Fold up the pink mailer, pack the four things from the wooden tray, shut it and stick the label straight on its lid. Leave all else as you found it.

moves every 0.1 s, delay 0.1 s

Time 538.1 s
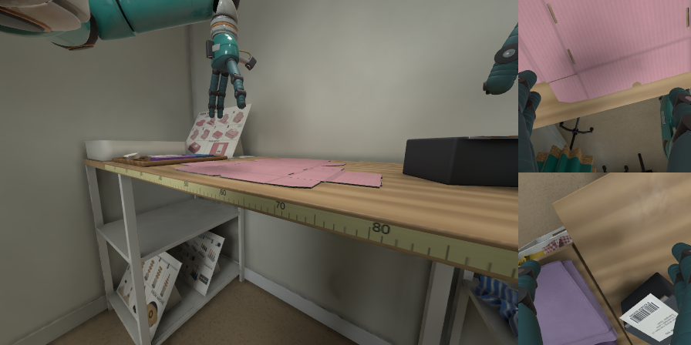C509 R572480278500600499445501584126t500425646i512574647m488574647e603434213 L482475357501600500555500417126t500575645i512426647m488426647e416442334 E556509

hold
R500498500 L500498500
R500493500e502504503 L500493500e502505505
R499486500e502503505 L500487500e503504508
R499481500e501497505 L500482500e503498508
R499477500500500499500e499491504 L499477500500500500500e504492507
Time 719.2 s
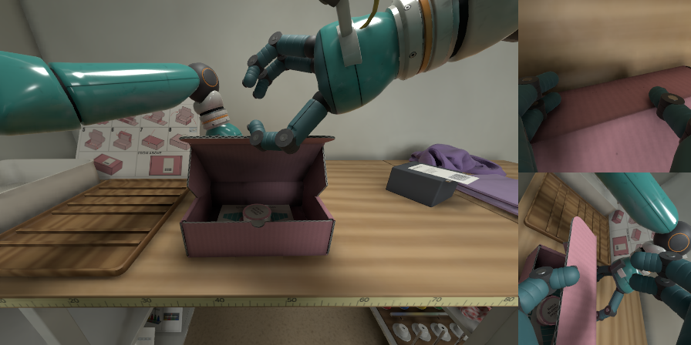C522 R499500308417535542499423563044t500469629i512530631m488530630e611508256 L490543345531595496594469489090t500554646i512447646m488447647e432495285 E500522

R500519492511502498500
R500523491514504497500
R501525492516505498500t500499501
R501527493517506498500
R500527496516506498500t500498501
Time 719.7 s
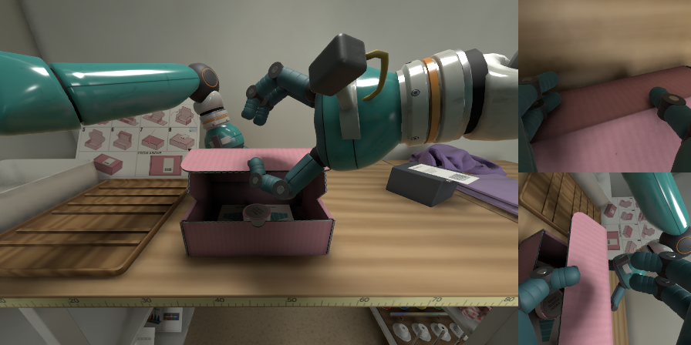C522 R499511303421526556500409542044t500469629i512530631m488530630e609522243 L490543345531595496594469489090t500554645i512447646m488447647e432495285 E500522

R500526498515506498500
R500522502510506498500
R500517504504505498500t500498501 Lt500500501
R500511506501503499500
R500507505500503499500t500498501
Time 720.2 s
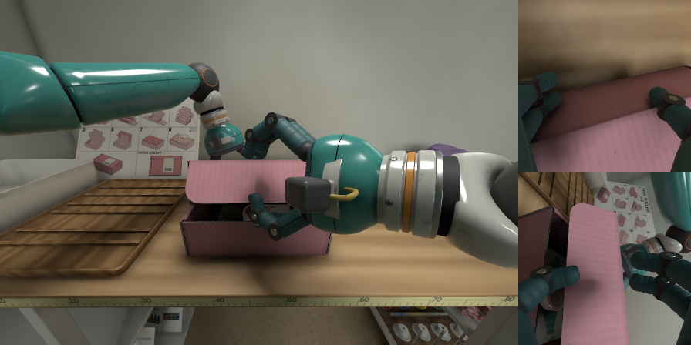C522 R500521304427521566499404529044t500469629i512530631m488530630e604533232 L490543345531595496594469489090t500554646i512447646m488447647e432495285 E500522

R500504503
hold
hold
Rt500497501
R501500501t500495503i500504503m500504503
R501499502t500490510i500507508m500507508 Lt500500499
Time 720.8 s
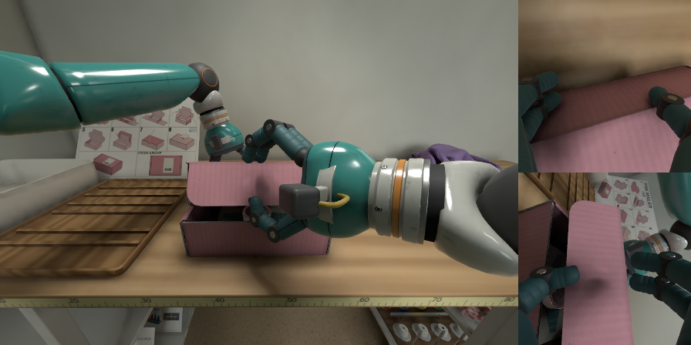C522 R500522305429521567499405530044t500469629i512530631m488530630e602534231 L490543345531595496594469489090t500554646i512447646m488447647e432495285 E500522

R502498503t500489510i500507507m500507507
R503498504499500500500t500490507
R503498505496500500500t500491503
R502500507493500500500t500496499
R502501509490500500500t500499497
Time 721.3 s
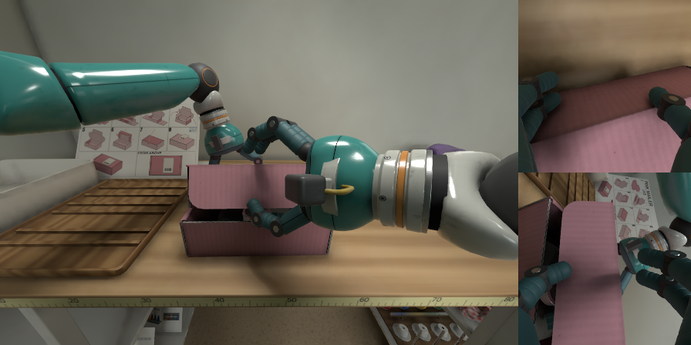C522 R501521306429524566500406534064t500457640i512538638m488538638e604532235 L490543345531595496594469489090t500554645i512447646m488447647e432495285 E500522

R501503510489500499500t500504495
R500503510489500499500
R500502507
R501501503498500500500t500502499
R501501501t500501500 Lt500500501
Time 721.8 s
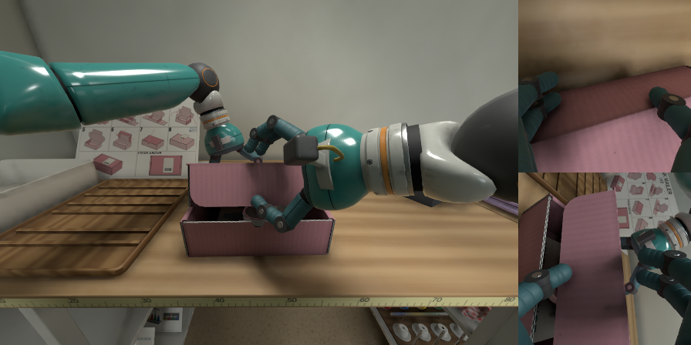C522 R501522310429534561500413549060t500461634i512538638m488538638e605528241 L490543345531595496594469489090t500554645i512447646m488447647e432494285 E500522

Rt500501501
R500500502t500503501i500495495m500495495
R500502504t500506495i500494493m500495493
R500505505t500505495i500495493m500495493
R499507504i500497496m500497496 Lt500501500
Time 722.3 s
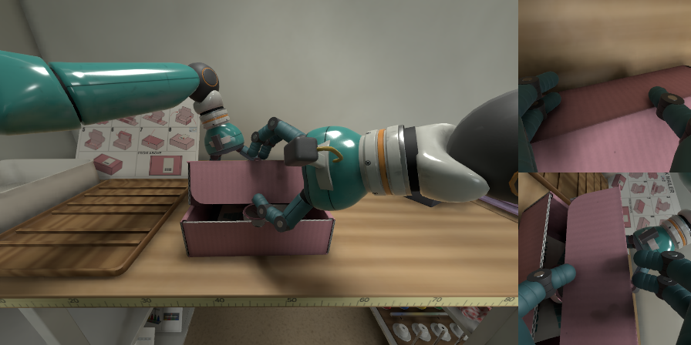C522 R501524311429535561500413549049t500466631i512532632m488533632e605528241 L490543345531595497594469489090t500554646i512447646m488447647e432494285 E500522

R498508502502499500500m500500499
R498510500503500500500t500501500i500499500m500500501
R499511499502500500500t500503502i500497499m500496499
R499514500493500500500t500509502i500491498m500489497e502496504 Lt500501499
R499516502482500499500t500516499i500486496m500484495e502488517
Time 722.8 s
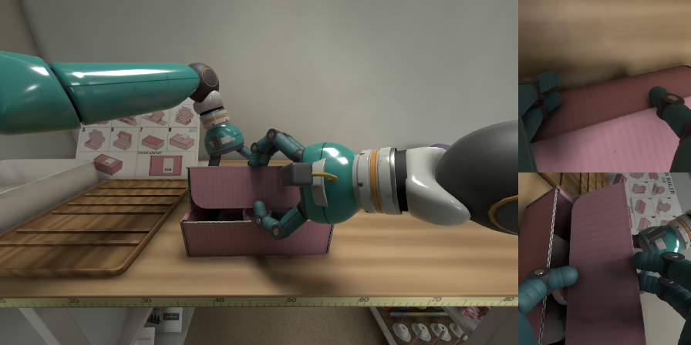C522 R501528310428534561500412548047t500467630i512531630m488533631e604529239 L490543345531595497594469489090t500554646i512447646m488447647e432495285 E500522

R499513504474500499500t500512498i500490497m500489496
R500509504469500499500t500508496i500491499m500489498
R500506503472500499500t500503496i500497501m500493500
R500506501479500499500t500500497i500500502m500495501
R500507496487500499500t500500499i500502502m500498502
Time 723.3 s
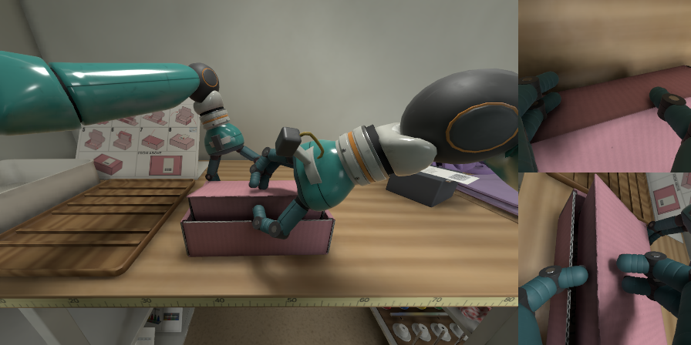C522 R501533310429559538499445584029t500474629i512519628m488522628e604520252 L490543345531595497595469489090t500554645i512447646m488447647e432494285 E500522

R500508493493500500500i500501502
R500510493t500502500i500501501m500498501 Lt500500501
R499512495497499500500
R499511497497499500500t500498501i500506501m500503500 Lt500499500
R499510499497500500500t500493501i500511501m500508500
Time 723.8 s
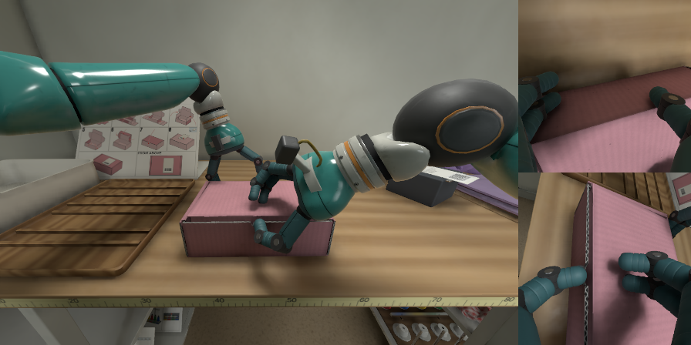C522 R501538307429562533499452587030t500475629i512520630m488523630e604521251 L490543345531595496594469489091t500555646i512447646m488447647e432495285 E500522

R500508499m500509500
R500504500499500500500m500509500
Ri500502500m500506501
hold
Rm500501501
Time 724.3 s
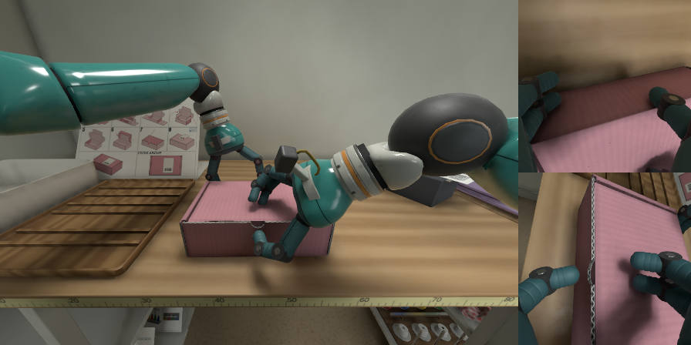C522 R501540307429563532499453588047t500468630i512530631m488535631e604521251 L490543345531595496594469489090t500554645i512447646m488447647e432495285 E500522

hold
R500499501m500499501
Rm500498500
R500501501499500500500m500497500
R500503500498500500500m500497500
Rm500497500
R500503500m500496500
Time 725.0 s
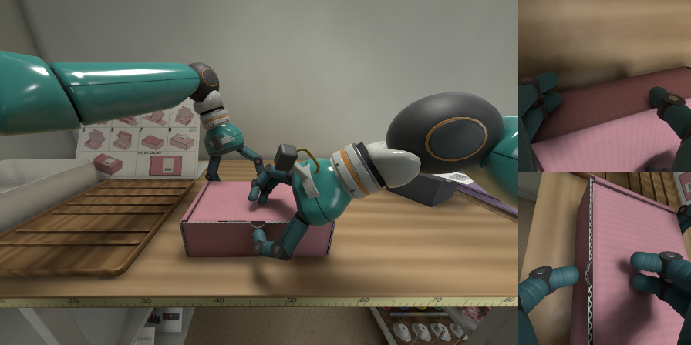C522 R501540307429563531499455589047t500468630i512530631m488533631e604521251 L490543345531595497594469489090t500554645i512447646m488447647e432495285 E500522

hold
Rm500496499
Rm500495499
hold
R500499498 L500498503
R500494496m500495499 L500495506t500500501
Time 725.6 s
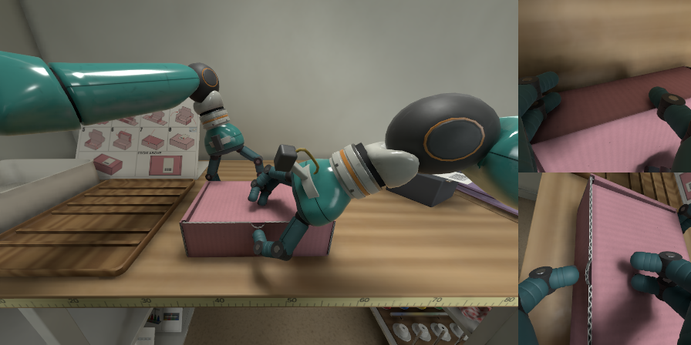C522 R501540307429563531499455589045t500468630i512530631m488531630e604521251 L490543345531595496594469489090t500554645i512447646m488447647e432494285 E500522

R505481496 L499478507
R511468497m500501500 L496459506t500501500
R520466502 L487450499t500500499
R527471507m500503501 L477455491
R532475510 L481472491
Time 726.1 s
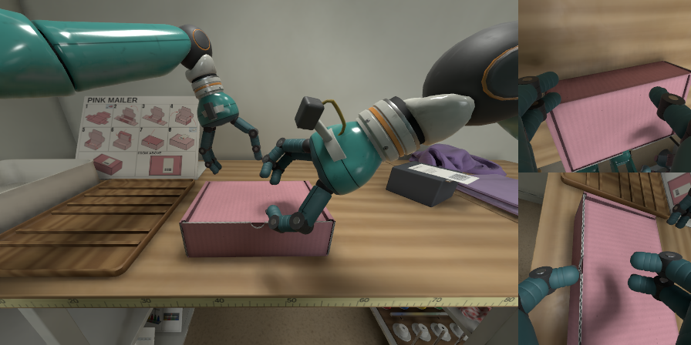C522 R509526307429563531499455589045t500468630i512530631m488529630e610513253 L485523346531595497594469489090t500554645i512447646m488447647e427486287 E500522

R532477511 L492489496
R523486508
R509494503
hold
R499500500
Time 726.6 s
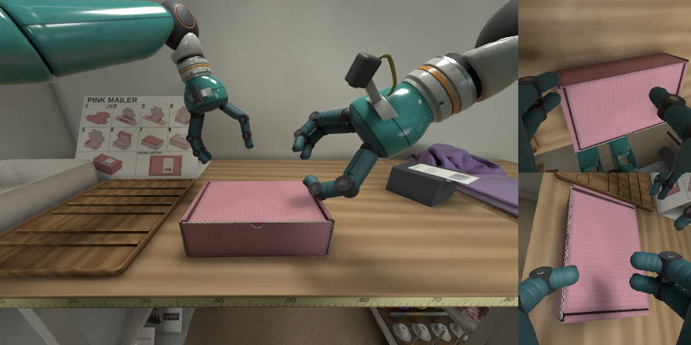C522 R518519310429563531499455589045t500468630i512530631m488531631e617507251 L483520345531595496594469489090t500554645i512447646m488447647e426485286 E500522

hold
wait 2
L501500500
hold
L501500500
hold
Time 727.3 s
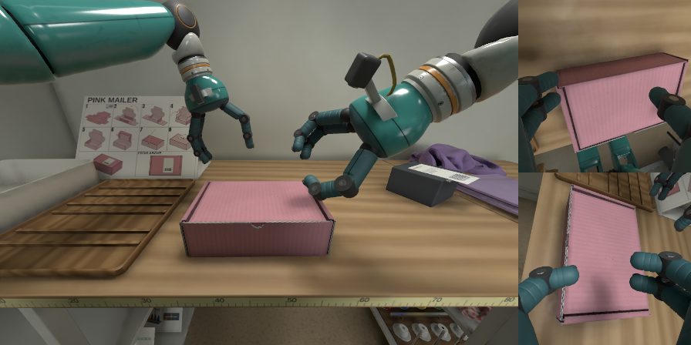C522 R518520310429563531499455589045t500468630i512530631m488531631e616507251 L483520345531595496594469489090t500554645i512447646m488447647e426485286 E500522

hold
B500499500
B501495500
B502489501
B502482501
B503476502
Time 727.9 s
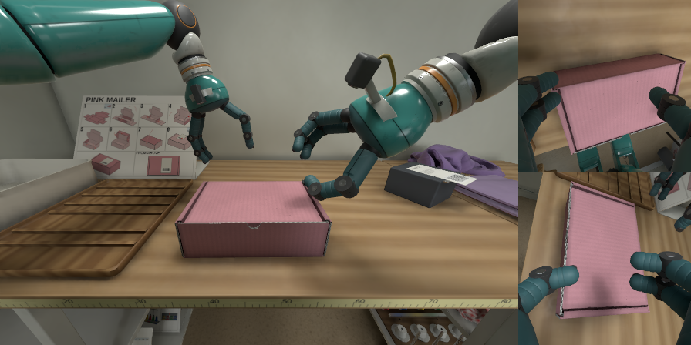C522 R518520310429563531499455589045t500468630i512530631m488531631e616507251 L483520345531595496594469489090t500554645i512447646m488447647e426485286 E500522

B504471502
B504468502
B504467502
B504466503
B504467503
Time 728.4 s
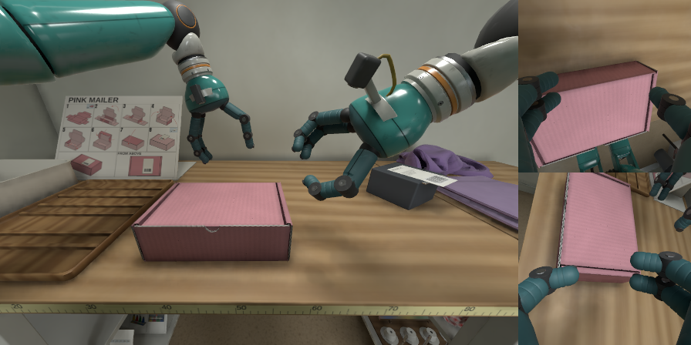C522 R518520310429563531499455589045t500468630i512530631m488531631e616507251 L483520345531595496594469489090t500554645i512447646m488447647e426485286 E500522

B504469502
B504473502
B503478502
B502483501
B502489500
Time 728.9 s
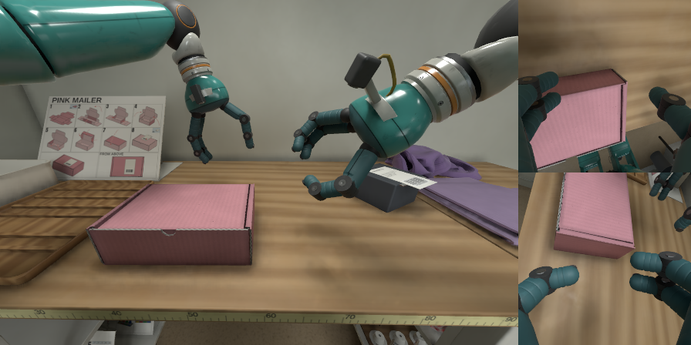C522 R518520310429563531499455589045t500468630i512530631m488531631e615507251 L483520345531595496594469489090t500554645i512447646m488447647e425485286 E500522

hold
hold
hold
hold
hold
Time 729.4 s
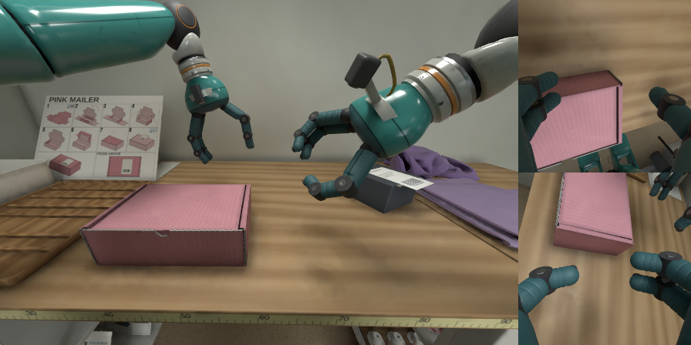C522 R518520310429563531499455589045t500468630i512530631m488531631e617507251 L483520345531595496594469489090t500554645i512447646m488447647e426485286 E500522

hold
hold
hold
Rt500499502i500502502m500502502
Rt500490510i500511510m500511510
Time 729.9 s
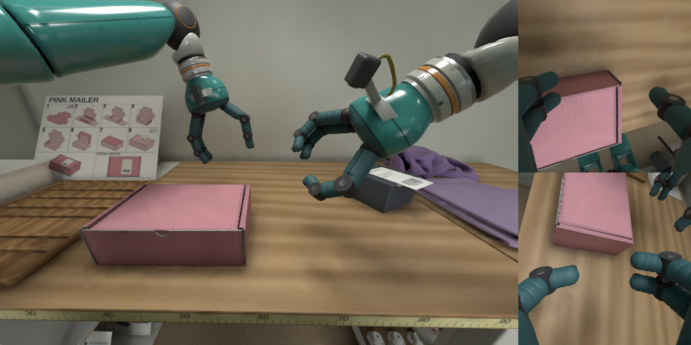C522 R518520310429563531499455589046t500468630i512531631m488531631e617507251 L483520345531595496594469489090t500554645i512447646m488447647e426485286 E500522

Rt500474516i500527516m500526516
Rt500467513i500532513m500532513
Rt500472506i500526506m500526506
Rt500482500
Rt500491498i500509499m500509499
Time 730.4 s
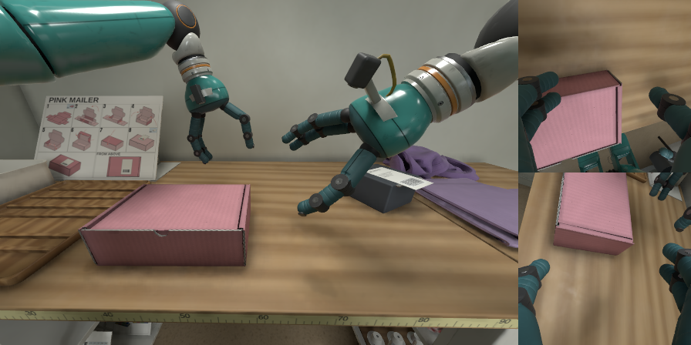C522 R518520310429563531499455589119t500431647i512567647m488567647e616507251 L483520345531595496594469489090t500554645i512447646m488447647e426485286 E500522

Rt500496499
hold
R507500501502499500500t500509500i500491500m500491500 L499499500501506503500t500495501i500506501m500504500
R520500503505498501500t500512500i500488500m500488500 L498497499503518507500
R529500504507498501500t500511500i500488500m500489500 L497496498505526511500t500496500
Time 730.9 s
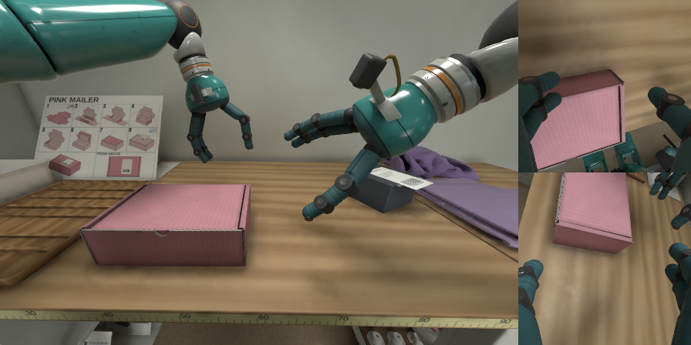C522 R520519310428562531498453588119t500431646i512567647m488568647e617507250 L483520345527596495594472482086t500552646i512450647m488449647e427485287 E500522

R532500504508498501500t500508499i500489499m500490499 L497496498506528512500t500498500i500504500m500504500
R531500504508497501500t500506500i500489500m500489500 L496496498506528512500i500504500m500504500
R530500504508497501500t500506500i500488500m500489500 L496496498505528512500t500498500i500504500m500504500
R531500504508497501500t500506500i500487500m500488500 L496496498505528512500t500497500i500504500m500504500
R531500504508497501500t500507500i500488500m500488500 L497496498506528512500t500496500i500504500m500504500
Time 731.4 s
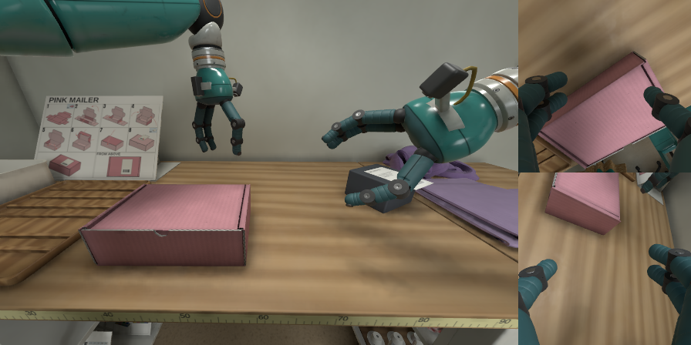C522 R537519312425556536494440580089t500443646i512549647m488550647e627504237 L480518344503600498575496434076t500548646i512456647m488454647e432478289 E500522

R531500504508498501500t500508500i500488500m500488500 L496496497506528512500i500505500m500505500e495487501
R530500504509498501500t500509500i500488500m500488500 L496496497506528511500t500497500i500505500m500505500e490484500
R531500504509497501500t500509500i500488500m500488500 L495497497506529509500t500496500i500505500m500505500e488489499
R531500504508497501500t500509500i500495500m500489500 L496498497507529508500t500496500i500505500m500505500e486495497
R530500504508497500500t500509500i500495500m500495500 L496499497507529507500t500495500i500505500m500505500e483498497
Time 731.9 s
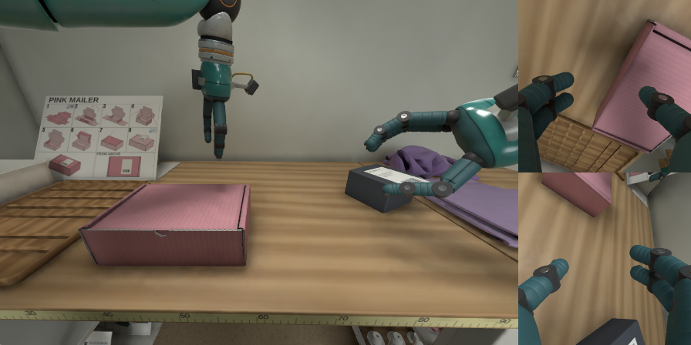C522 R554519314422548540491428569059t500456646i512531647m488532647e631505226 L477516343486598514529517406064t500543646i512463647m488461647e429472289 E500522

R530501504508497500500t500511500i500496500m500496500 L497499497507529506500t500495500i500505500m500505500e480499496
R530501504508497501500t500512500 L497500496508529504500t500495500i500505500m500505500
R530500505508497501500t500508498i500493498m500492498 L497499497508529503500t500495500i500506500m500505500
R530502504508497501500t500503500i500499500m500499500 L496500497508529502500t500495500i500506500m500506500
R530504504508498501500t500502500m500501500 L497501497508530501500t500495500i500506500m500506500
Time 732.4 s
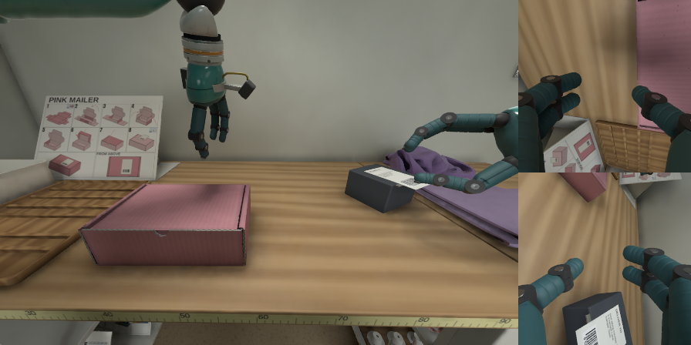C522 R572518317419540542489418555036t500471645i512525646m488524646e630510219 L476515341493592537468533411048t500535646i512471647m488469647e414472285 E500522

R530505504508498500500 L497501497508530499500t500495500i500506500m500506500
R529505505508497500500 L497501498507530498500t500495500i500506500m500506500
R529507505508497501500i500501500 L497501498507530497500t500495500i500506500m500506500
R529508504507497501500 L498502498507530496500t500494500i500506500m500506500
R529509504507497500500 L498502498507530496500t500494500i500506500m500506500
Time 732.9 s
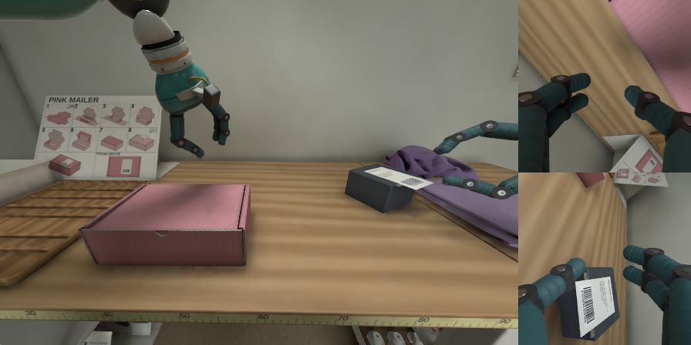C522 R588521319416532543487410542038t500472646i512527647m488527646e627514220 L475516340521586547428546447031t500527646i512480647m488478647e398475277 E500522

R529510504508497500500 L497502499507530496500t500494500i500506500m500506500
R529510504508498501500 L498502500505523497500t500494500i500506500m500506500
R528510504507498501500 L499501500503511498500t500494500i500506500m500506500
R522508504505498500500 L500500500t500494500i500506500m500506500
Lt500494500i500506500m500506500
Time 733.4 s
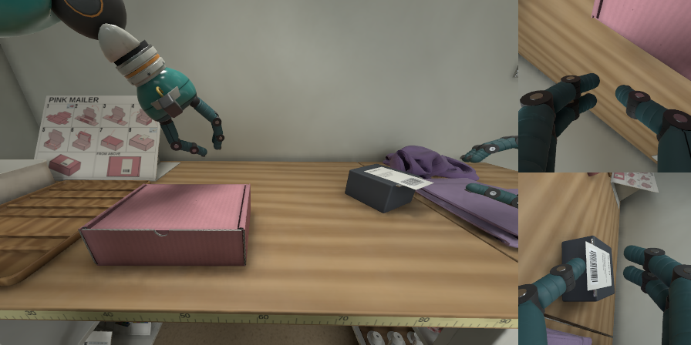C522 R603526320413525543487405528038t500472646i512527647m488527646e625515226 L475517340539581544418552477013t500518646i512489647m488486647e391477272 E500522

R502501500 Lt500494500i500507500m500506500
R500500500500500500500 Lt500494499i500506499m500506499
R500500500 Lt500494500m500506499
Lt500495500
R496505502501500500500t500502500i500499500m500499500 Lt500495500
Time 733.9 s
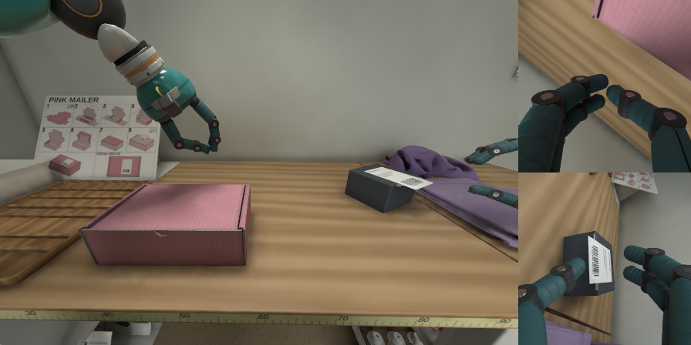C522 R603526320413525543487405528038t500472646i512527647m488527646e625515227 L475517340539581544418552476000t500509646i512496647m488495646e391477272 E500522

R489514506504499502500t500507498i500495499m500495499 Lt500497498i500503499m500502499
R484520509506499503500t500503500i500498500m500498500 Lt500487493i500511495m500510495
R483521511506499503500t500507498i500494499m500495499 Lt500477486i500519490m500519490
R484518514504499502500t500498501i500501501m500501501 Lt500475484i500521488m500521489
R485512519t500497501 Lt500482490i500515492m500514493
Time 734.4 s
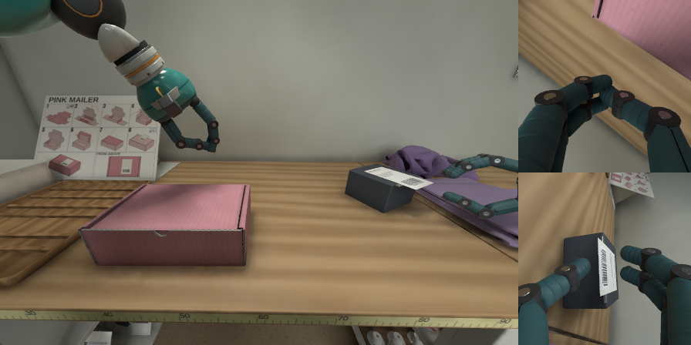C522 R596535326411517543491402519027t500478644i512522646m488523646e618521232 L475517340539581544418552476000t500503643i512500645m488500644e391477272 E500522

R488507519501500500500 Lt500490494i500509495m500508496
R492503514i500501500 Lt500496497i500504498m500503498
R495502508 Lt500502500i500499500m500498500
Lt500503501i500498501m500498501
R500500501
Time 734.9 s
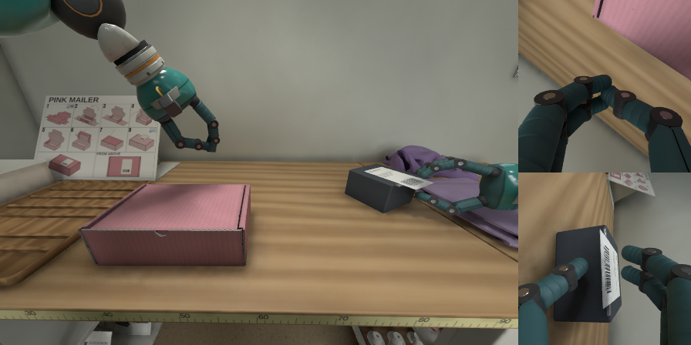C522 R592537332411516543491402519033t500474646i512525647m488524647e614521239 L475516340539581544418552476000t500506644i512498646m488497646e391477272 E500522

Lt500501500i500499500
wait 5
Rt500505500i500495500m500494500
hold
Rt500505500i500495500m500494500 Lt500499500
R500499500t500505500i500495500m500494500 Li500501500m500501500
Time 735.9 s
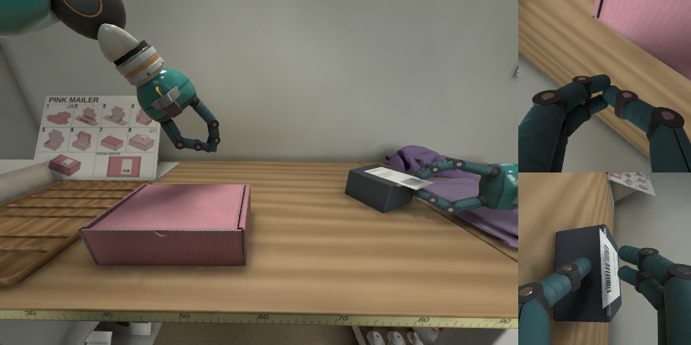C522 R592537332411516543491402519023t500479646i512520647m488519647e614520239 L475517340539581544418552476000t500506644i512497646m488497646e391477272 E500522

Rt500505500i500495500m500494500
Rt500505500i500495500m500494500
Rt500505500i500494500m500494500
Rt500505500i500494500m500494500
Rt500505500i500494500m500494500
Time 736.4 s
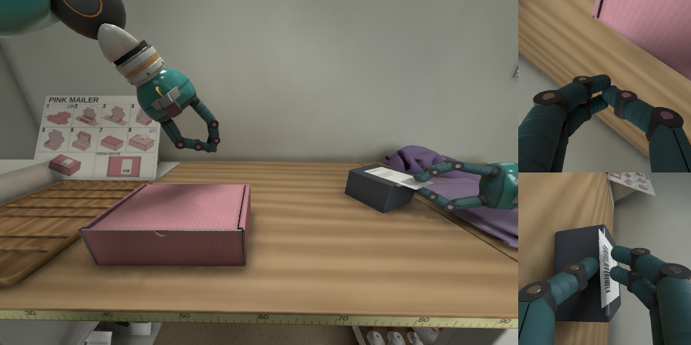C522 R592537332411516543491402519008t500487646i512513647m488511647e614520239 L475517340539581544418552476000t500506644i512498646m488497646e391477272 E500522

Rt500505500i500494500m500494500
Rt500505500i500494500
Rt500505500i500495500m500498499 Lt500499500
Rt500505497i500496498m500494497
Rt500510494i500493495m500489494
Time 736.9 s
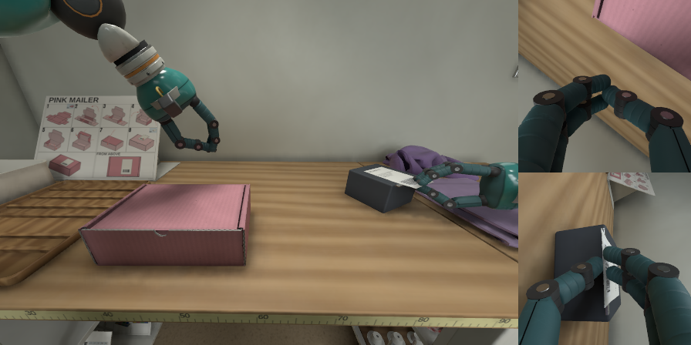C522 R592537332411516543491402518000t500491646i512506647m488508648e614520239 L475516340539581544418552476000t500506644i512498646m488497646e391477272 E500522

Rt500515492i500489494m500485493
Ri500490495
Rt500514493
hold
R501498499499500499500
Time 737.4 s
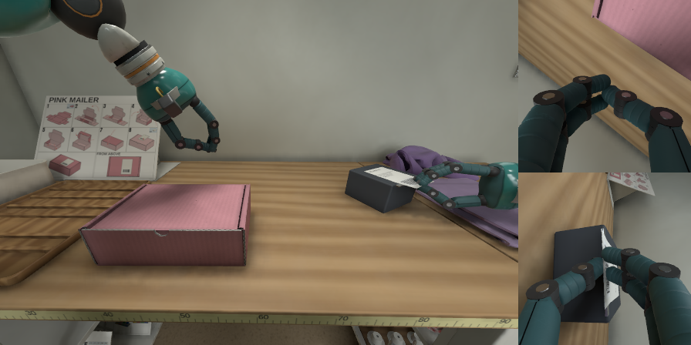C522 R592537332411516543491402518000t500493645i512505646m488507647e614520239 L475517340539581544418552476000t500506644i512498646m488497646e391477272 E500522

R501495498497500498500
R502491496495500498500e511492494
R504486494493500497500
R506478491492500496500
R506471489491500495500
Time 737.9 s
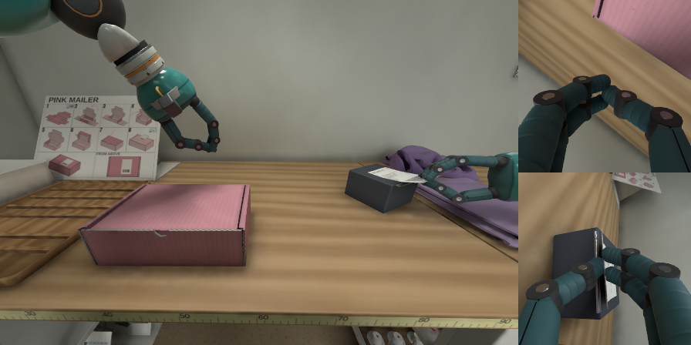C522 R593531330413525541486405528000t500493645i512505646m488505647e620516235 L475516340539581544418552477000t500506644i512498646m488497646e391477272 E500522

R509466484491500496500
R512461479493500497500
R510468481
R504484490499499500500
hold
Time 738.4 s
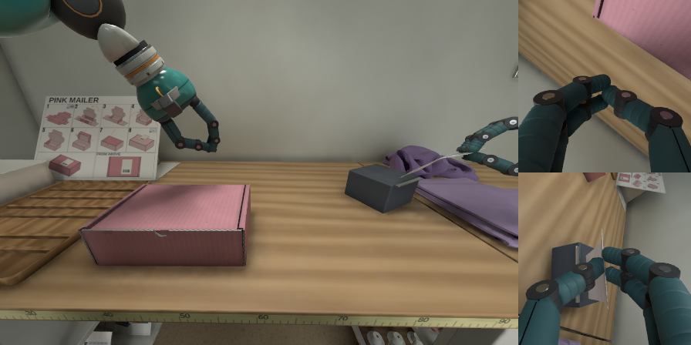C522 R598515322414534539481409538000t500493645i512505646m488505646e628508229 L475516340539581544418552477000t500506644i512498646m488497646e391477272 E500522

R500500501
hold
B499502500
B497507500
B495514500
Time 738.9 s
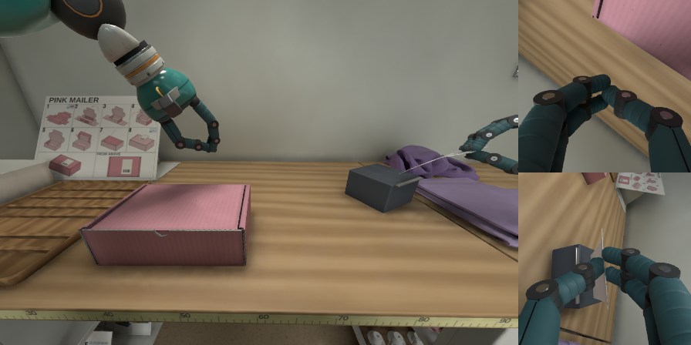C522 R598515322414534538481409538000t500493645i512505646m488505646e628508228 L475517340539581544418552476000t500506644i512498646m488497646e391477272 E500522

B492522500
B490528501
B489531501
B489532501
B489531500
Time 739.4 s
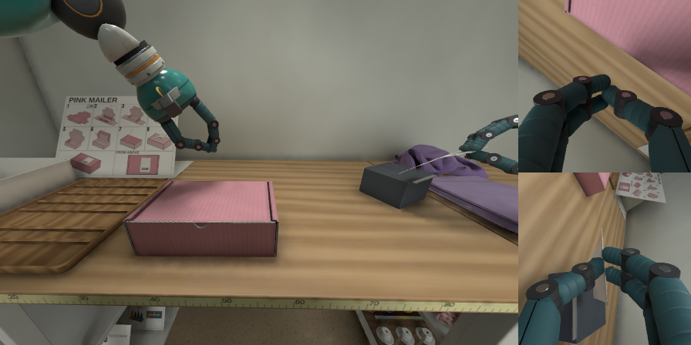C522 R598515322414534538481409538000t500493645i512505646m488505646e628508229 L475517340539581544418552476000t500506644i512498646m488497646e391477272 E500522

B489529500
B491524501
B493518501
B496512500
hold
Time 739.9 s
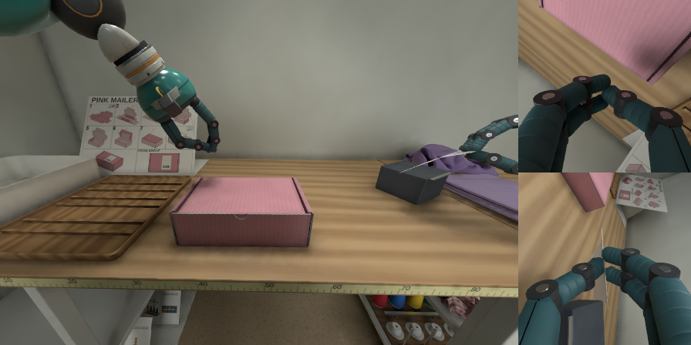C522 R598515322414534538481409538000t500493645i512505646m488505646e629508229 L475517340539581544418553477000t500506644i512498646m488497646e391477272 E500522

hold
hold
hold
hold
hold
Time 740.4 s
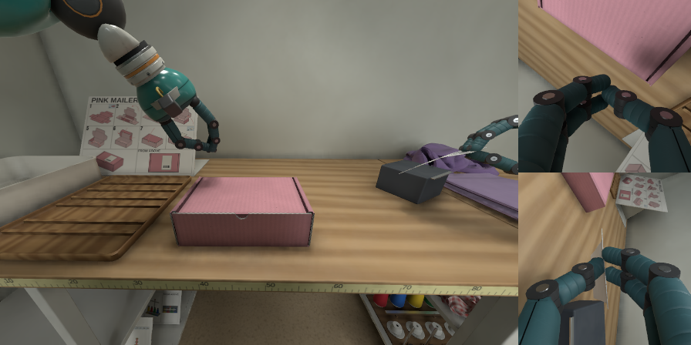C522 R598515322414534538481409538000t500493645i512505646m488505646e628508228 L475517340539581544418552476000t500506644i512498646m488497646e391477272 E500522

hold
hold
R479500499500504500500
R457499497500508500500
R448498495500509500500
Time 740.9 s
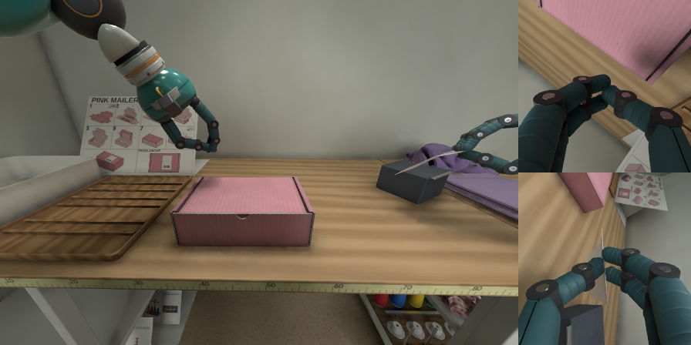C522 R589515321416534543483409539000t500493645i512505646m488505646e628511224 L475517340539581544418552476000t500506644i512498646m488497646e391477272 E500522

R448497495500509500500
R449498495500509501500
R449498496500509501500e500503492
R448498496500509501500e501499498
R448498495501508500500
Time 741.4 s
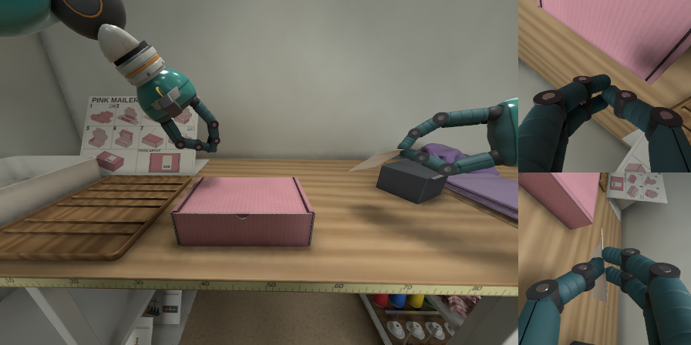C522 R561515320425534557490410542000t500493645i512505646m488505646e627514219 L475517340539581544418552476000t500506644i512498646m488497646e391477272 E500522

R448498495501508500500
R448498495500508501500e485516516
R448498495500508501500e470531519
R448499496500508500500
R448498497500508500500
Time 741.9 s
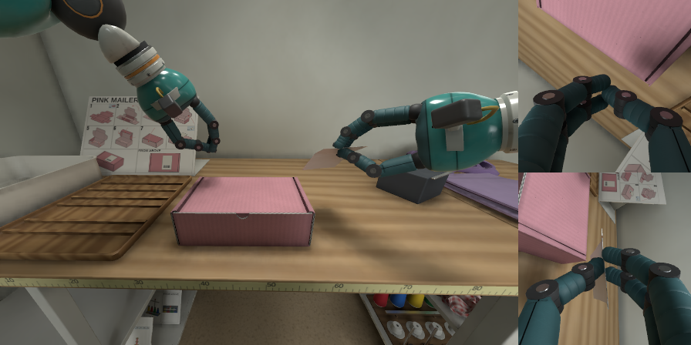C522 R535514318433534567496409542000t500493645i512505646m488505646e621521225 L475517340539581544418552476000t500506644i512498646m488497646e391477272 E500522

R448500497500508500500
R449502498500505500500
R450504499500503500500 L501501500500501500500
R450507499 L508504499502506499500
R453509499 L514508499503512498500
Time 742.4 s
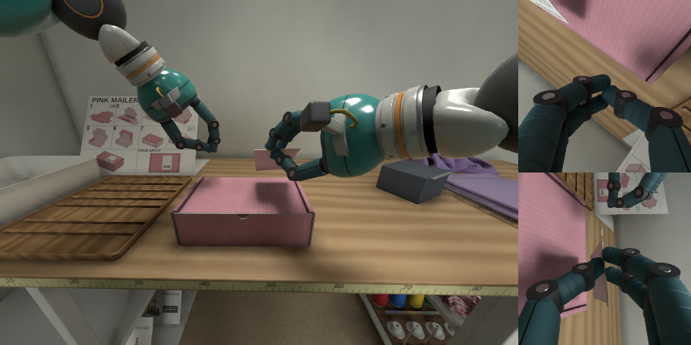C522 R505516318441533573501409542000t500493645i512505646m488505646e588539237 L476517340541580543418553480000t500506644i512498646m488497646e391478272 E500522

R471514501 L517510499503515498500
R490520502 L518510499503515498500
R500524500 L519510498504515498500
R501523497 L519509498504515498500
R500519496 L518510499503515497500
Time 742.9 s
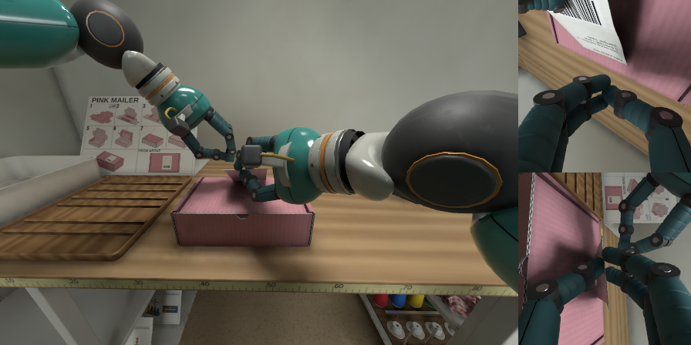C522 R497526318441533573501409542000t500493644i512505646m488505646e582543233 L486523339555576534418556507000t500506644i512498646m488497646e395483273 E500522

R501515498 L516509500503514497500
R501508499 L510506500502508499500
R500503499
hold
hold
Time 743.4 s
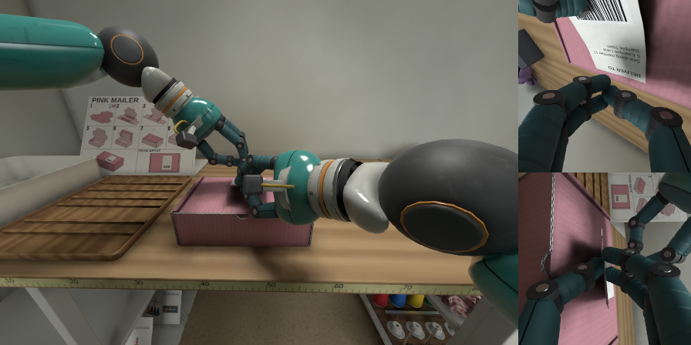C522 R497530317441533573501409542000t500493644i512505646m488505646e582544230 L491525338561574529421558519000t500506644i512498646m488497646e397486274 E500522

hold
hold
L502503501492497499500
L504506501483494497500
L506507502480493497500
